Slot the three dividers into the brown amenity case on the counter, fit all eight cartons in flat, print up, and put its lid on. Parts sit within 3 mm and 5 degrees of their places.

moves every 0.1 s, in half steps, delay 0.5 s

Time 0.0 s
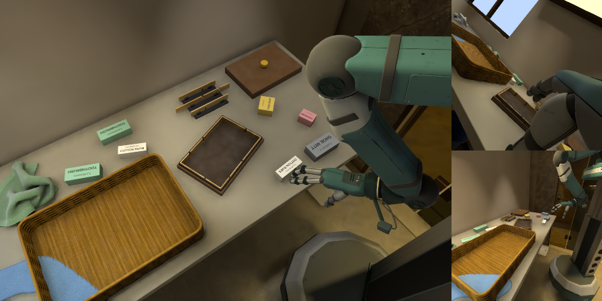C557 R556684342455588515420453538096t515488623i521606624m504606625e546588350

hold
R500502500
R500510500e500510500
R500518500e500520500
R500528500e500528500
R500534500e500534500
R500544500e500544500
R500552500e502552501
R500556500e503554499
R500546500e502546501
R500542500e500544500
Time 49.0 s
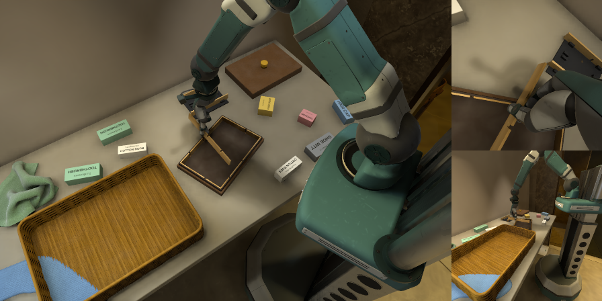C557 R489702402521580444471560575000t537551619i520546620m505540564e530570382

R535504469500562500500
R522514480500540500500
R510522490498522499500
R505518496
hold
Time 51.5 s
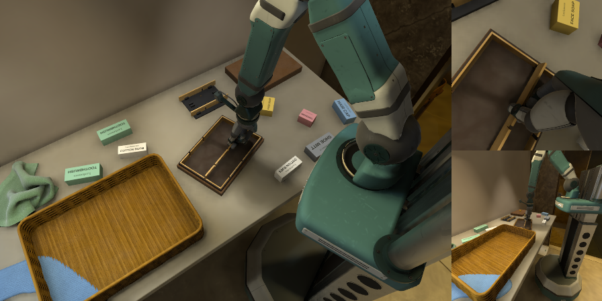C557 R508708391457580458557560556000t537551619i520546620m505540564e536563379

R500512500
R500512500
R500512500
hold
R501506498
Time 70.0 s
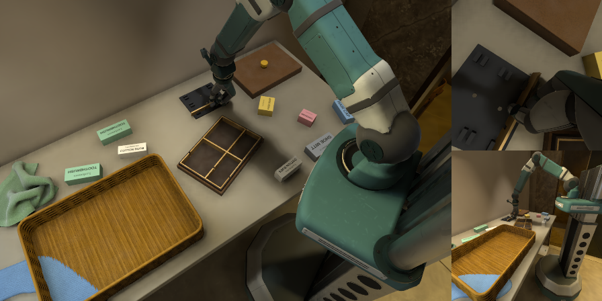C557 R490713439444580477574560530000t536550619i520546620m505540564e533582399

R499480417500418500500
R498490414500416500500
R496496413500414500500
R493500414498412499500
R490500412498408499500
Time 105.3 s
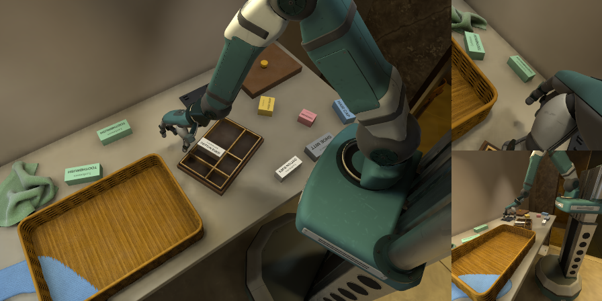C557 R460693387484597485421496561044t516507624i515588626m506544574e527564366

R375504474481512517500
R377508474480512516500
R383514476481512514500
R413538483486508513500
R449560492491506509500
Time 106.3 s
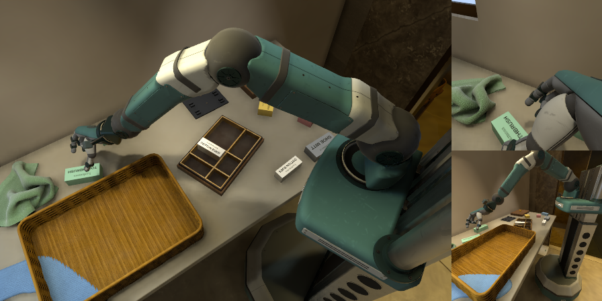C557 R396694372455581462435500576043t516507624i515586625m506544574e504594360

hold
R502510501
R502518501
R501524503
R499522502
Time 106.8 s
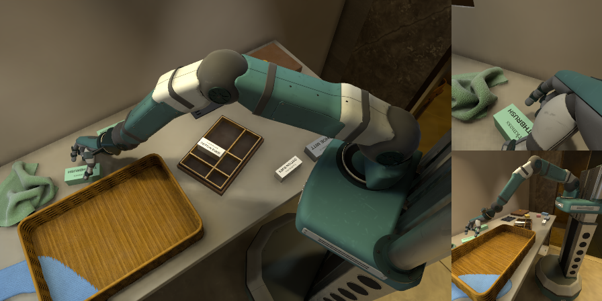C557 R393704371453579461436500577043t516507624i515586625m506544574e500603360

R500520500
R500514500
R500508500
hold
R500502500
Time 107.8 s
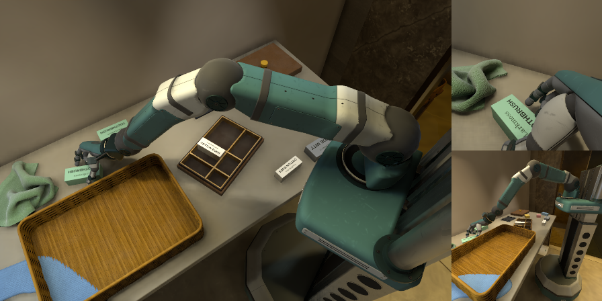C557 R393711372453579461436500577043t516507624i515586625m506544574e499608360

Rt500512500i500488500
Rt500498500i500499500
Rt500501500i501496499m500500499
Rt500502500i500495499m500500497
Rt500506499i500494499
Rm500500497
R500500500506494494500t500506500m500500497
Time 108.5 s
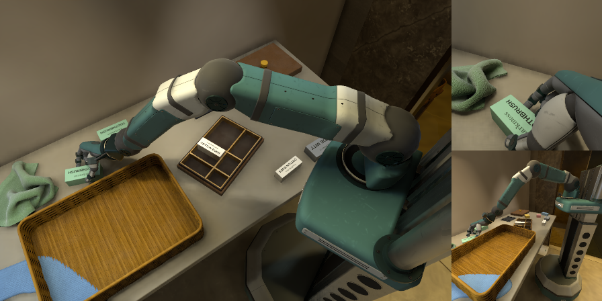C557 R393711372453579461436500577030t515515624i515577626m506544574e499608360

R498498499515484485500i501494500m500500497
R494496499522476478500m500500497
R494496499526470473500m500500497
R495496497530464475500
R494496494531460478500
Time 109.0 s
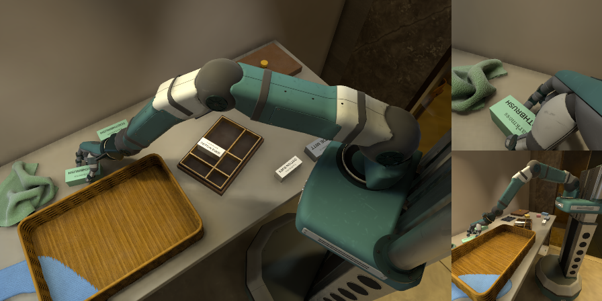C557 R393711372454580461435500576030t515515624i515576625m506544571e499608360

R494496494532458479500
R494498494533454482500
R497500494536452486500
R497498494536450488500
R498500492534450492500
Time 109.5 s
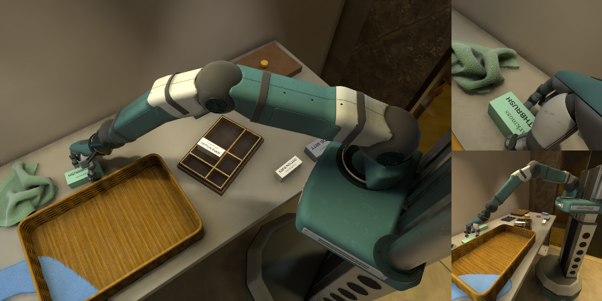C557 R393711372480594472418499557030t515515625i515576626m506544566e499609360

R499500493532452495500
R500500496526464499500t501506499i500496499
hold
R500500500503496499500t501507499i500494499
hold
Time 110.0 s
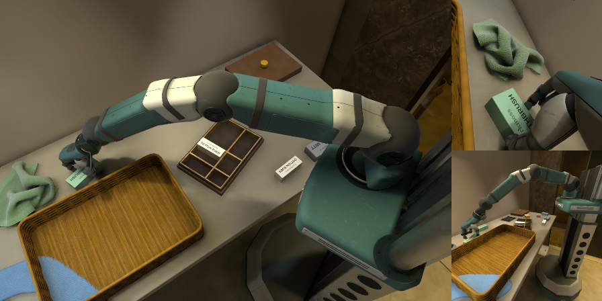C557 R393710371500600499402500518029t515515625i515575626m506544566e498614358

hold
Rt500503500i500497500
Rt499500500i501500500
Rt500498500i500502500
Rt500496500i500504500
Rt500493500i500508500m500500502
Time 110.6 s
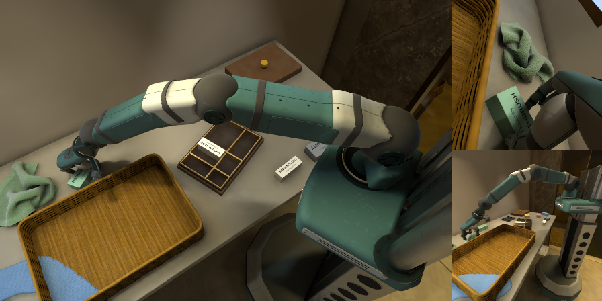C557 R393710371500599513400500498028t515516624i515575625m506544566e497614357

Rt500495500m500500505
Rt500498500i500504500m500500506
Rm500500505
Rm500500503
Rm500500502
hold
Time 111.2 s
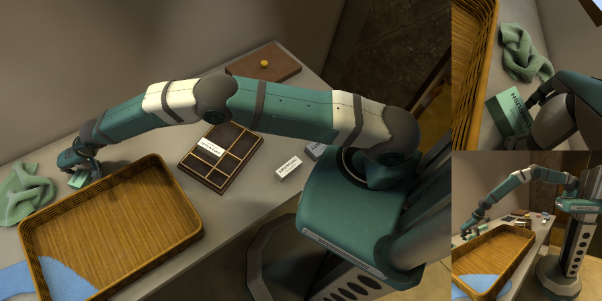C557 R393710371500599513400500498034t515512624i515579625m506544566e497614357

Rm500500501
hold
R500488500t500502500i500497500
R500470500t500507500i500493500m500500498
R502460501492510502500t500502500i500498500m501500500
R503466504480528503500t500499500i500501500m500500501
R503480506472540505500m500500501
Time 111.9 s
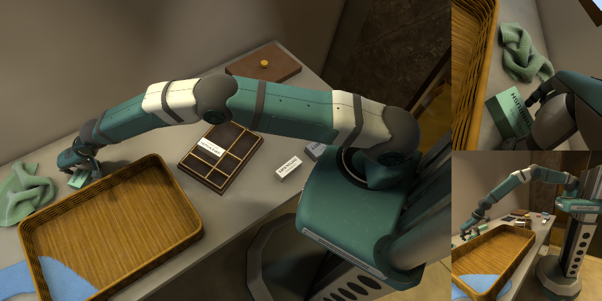C557 R393710371500599513400500498038t515510624i515583625m506544574e497614357

R502492508472540505500i500502500
R503502506477532503500
R502506505483524502500
R501506503490514501500
hold
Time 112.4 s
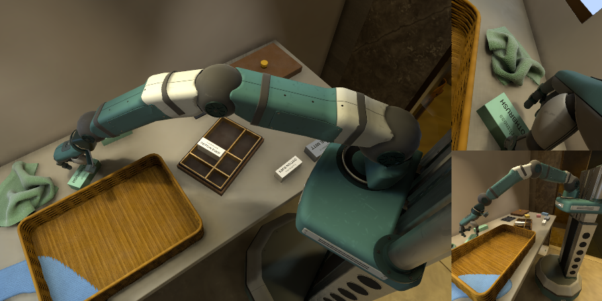C557 R393703371499600504401499510034t515513625i515581625m506544574e498609357

hold
R500500500500500500500
hold
R500504500
R501512498
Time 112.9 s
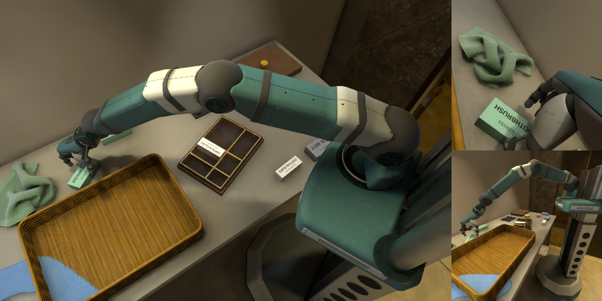C557 R393704372496599489405500533037t515511625i515582625m506544574e499608359

R501520498
R500522500
R500520500
R500518500
R500514500
hold
R500502500
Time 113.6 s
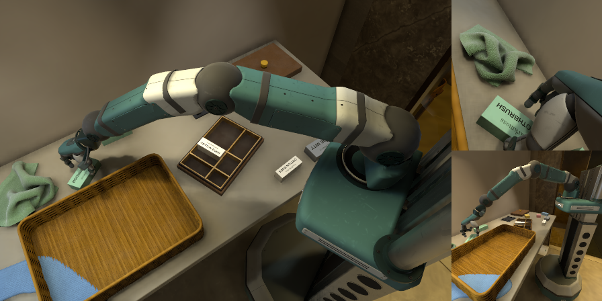C557 R393706371496599488405500533037t515511625i515582625m506544574e498609359

hold
hold
hold
Rt500511500i500490500
Rt500505500i500496500m500500499
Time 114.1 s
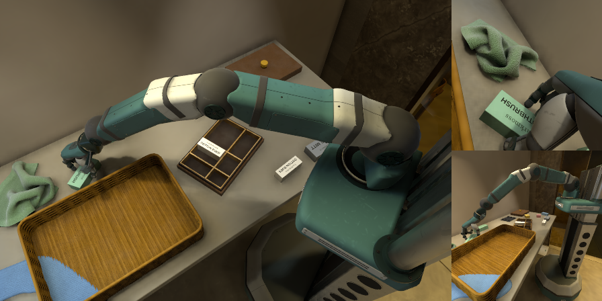C557 R393710371496599488405500533037t515511625i515582625m506544574e498613359

Ri500496500m500500501
Rt500504500i500495500m500500501
Rm500500501
hold
Rt500502499m500500499
Rt500505499i501494499m500500497
R500500500508488498500
R499500497522468494500t500507499i501493499m500500497
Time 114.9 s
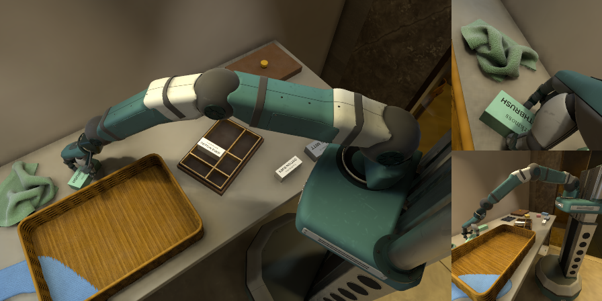C557 R393710371496599488405500533028t515517625i515576626m506544574e498613359

R499498493533452494500m500500497
R500500491540446495500m500500497
R499500493539446499500m500500497
R501502494537450503500
R506486497528464504500m500500497
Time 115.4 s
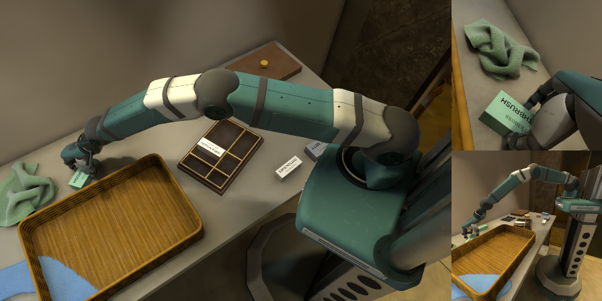C557 R393710371498600492404500527025t515518624i515573626m506544572e498613359

R512460500
R531430510502500501500
R561412525496510500500
R590410536494516499500
R606418541492518498500
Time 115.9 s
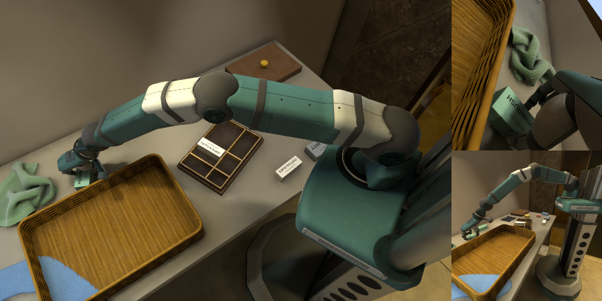C557 R393710371495597525402500482025t515519624i515573626m506544568e498613356

R614444546492522498500
R625474552490524497500
R633496554489526499500
R636504556489528499500
R636506556491530500500
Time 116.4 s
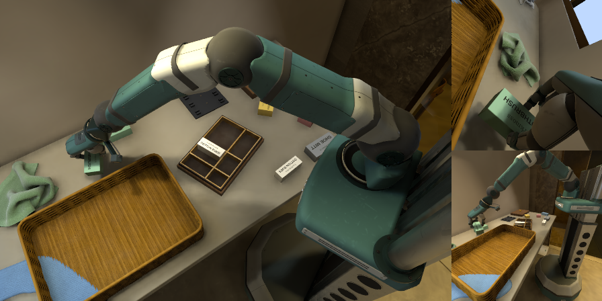C557 R407691376495597526401499485025t515519624i515573626m506544566e505590358

R637506558491532500500
R635510557491532500500
R635518557491534500500
R635526557491536500500
R635530557491538500500
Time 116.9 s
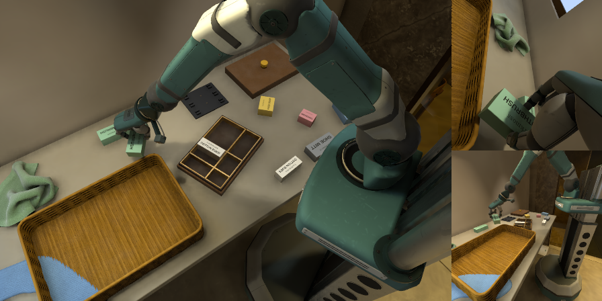C557 R440687388500598519400498507025t515519624i515573626m506544566e521568362

R626528553493538501500
R612524546493534501500
R585524536495526502500
R556526527497518501500
R531522518498510499500t501506500
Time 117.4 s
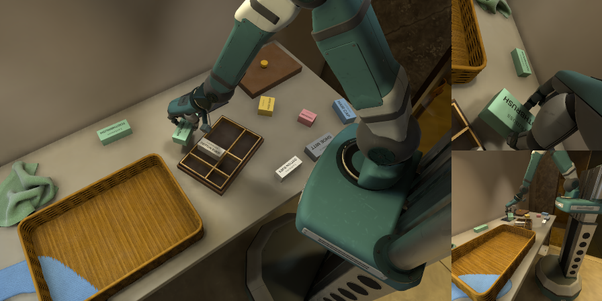C557 R474691401503599510407499536025t515519624i515573626m506544566e534560369

hold
R505502503
hold
hold
hold
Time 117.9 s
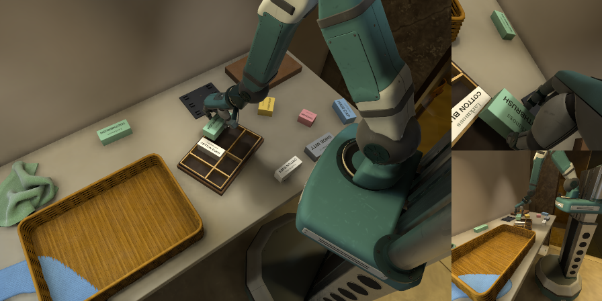C557 R495697409503600505418500557025t515519624i515573626m506544566e539560377

R499514502
R496526503
R496524503
R497510501
R501504498
R501508498
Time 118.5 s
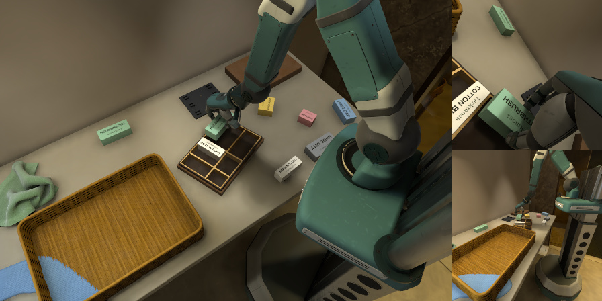C557 R496698410504600505418500557025t515519625i515573626m506544566e539561379

R500514500
R499518502
R496518503
R495518504
R496514503
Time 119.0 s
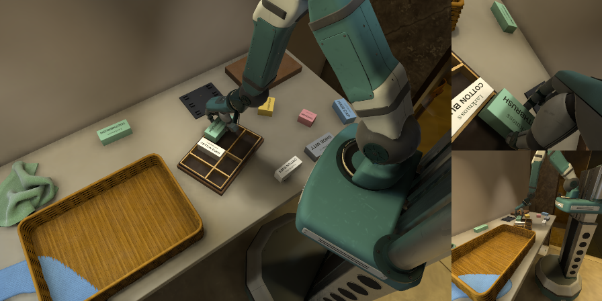C557 R496702410504600505418500557025t516519625i515573626m506544566e536564381

hold
hold
hold
Rt501503499i500497499
Rt499500500i500499500
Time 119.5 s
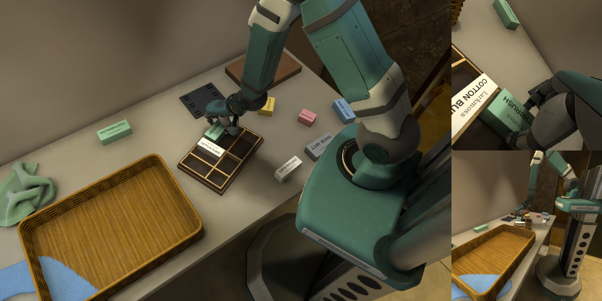C557 R495707411504600505418500557025t516519625i515573626m506544566e533568383

Rt500498500i500502500
Rt500496500i500504500
Rt500494500i500508500m500500502
Rt500495500i500506500m500500505
Rt500498500m500500506
